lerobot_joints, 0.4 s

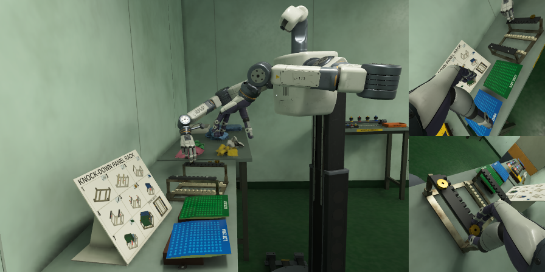R joints 61 57 -87 77 120 -57 -86, 513 -307 950, 0 0 -100, 3 100 0, 22, tips 15 28 124, 24 65 125, 6 65 125, -10 43 56, -22 42 51. L joints 55 77 -51 116 96 -61 -17, 477 294 1174, 0 0 -100, -64 77 0, 96, tips 15 12 123, 21 -106 124, 4 -106 125, -13 -107 122, -28 -104 102. Torso joints 872. Base. Camera 816 1234 1336, -24 -96 -16, -97 25 -5
{"right_j1.pos": 61.3, "right_j2.pos": 57.3, "right_j3.pos": -86.6, "right_j4.pos": 77.1, "right_j5.pos": 119.9, "right_j6.pos": -57.4, "right_j7.pos": -86.3, "right_grip.pos": 23, "right_thumb_x.pos": 15.4, "right_thumb_y.pos": 27.8, "right_thumb_z.pos": 124.1, "right_index_x.pos": 24.4, "right_index_y.pos": 64.8, "right_index_z.pos": 125.3, "right_middle_x.pos": 6.1, "right_middle_y.pos": 65.2, "right_middle_z.pos": 125.0, "right_ring_x.pos": -10.0, "right_ring_y.pos": 43.3, "right_ring_z.pos": 55.6, "right_little_x.pos": -21.9, "right_little_y.pos": 41.8, "right_little_z.pos": 51.0, "left_j1.pos": 54.9, "left_j2.pos": 77.4, "left_j3.pos": -51.2, "left_j4.pos": 115.7, "left_j5.pos": 95.6, "left_j6.pos": -61.1, "left_j7.pos": -16.7, "left_grip.pos": 100, "left_thumb_x.pos": 15.1, "left_thumb_y.pos": 12.0, "left_thumb_z.pos": 123.1, "left_index_x.pos": 21.1, "left_index_y.pos": -105.7, "left_index_z.pos": 124.2, "left_middle_x.pos": 4.0, "left_middle_y.pos": -106.2, "left_middle_z.pos": 125.3, "left_ring_x.pos": -12.5, "left_ring_y.pos": -106.9, "left_ring_z.pos": 121.5, "left_little_x.pos": -28.1, "left_little_y.pos": -104.4, "left_little_z.pos": 102.2, "t1.pos": 872.1, "forward.pos": 0.0, "left.pos": 0.0, "turn_left.pos": 0.0}

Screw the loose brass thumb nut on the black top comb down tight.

{"right_j1.pos": 61.4, "right_j2.pos": 57.4, "right_j3.pos": -86.6, "right_j4.pos": 77.2, "right_j5.pos": 119.9, "right_j6.pos": -57.5, "right_j7.pos": -86.3, "right_grip.pos": 36, "right_thumb_x.pos": 15.3, "right_thumb_y.pos": 22.1, "right_thumb_z.pos": 124.0, "right_index_x.pos": 23.4, "right_index_y.pos": 71.0, "right_index_z.pos": 125.3, "right_middle_x.pos": 6.5, "right_middle_y.pos": 71.4, "right_middle_z.pos": 125.0, "right_ring_x.pos": -10.0, "right_ring_y.pos": 41.2, "right_ring_z.pos": 61.2, "right_little_x.pos": -21.5, "right_little_y.pos": 39.9, "right_little_z.pos": 56.3, "left_j1.pos": 54.9, "left_j2.pos": 77.4, "left_j3.pos": -51.2, "left_j4.pos": 115.6, "left_j5.pos": 95.6, "left_j6.pos": -61.1, "left_j7.pos": -16.7, "left_grip.pos": 100, "left_thumb_x.pos": 15.1, "left_thumb_y.pos": 12.0, "left_thumb_z.pos": 123.1, "left_index_x.pos": 21.1, "left_index_y.pos": -105.7, "left_index_z.pos": 124.2, "left_middle_x.pos": 4.0, "left_middle_y.pos": -106.2, "left_middle_z.pos": 125.3, "left_ring_x.pos": -12.5, "left_ring_y.pos": -106.9, "left_ring_z.pos": 121.5, "left_little_x.pos": -28.1, "left_little_y.pos": -104.4, "left_little_z.pos": 102.2, "t1.pos": 872.2, "forward.pos": 0.0, "left.pos": 0.0, "turn_left.pos": 0.0}
